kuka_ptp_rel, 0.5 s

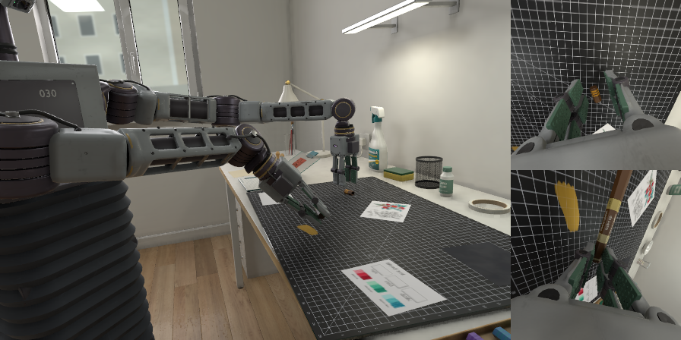R joints 78 -13 -94 63 43 -57 152, 625 320 78, 59 35 -73, 64 35 69, 16. L joints 62 67 -58 57 77 -89 -42, 579 694 57, 0 1 -100, 48 88 1, 40. Torso joints 254. Camera 887 -327 346, -53 82 -22, 84 53 -8

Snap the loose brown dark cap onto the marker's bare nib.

R: GRIP(0.1)
L: PTP_REL {A1 -0.71, A2 -0.85, A3 -0.10, A4 -0.17, A5 -0.14, A6 0.80, A7 0.62}
L: GRIP(28.2)
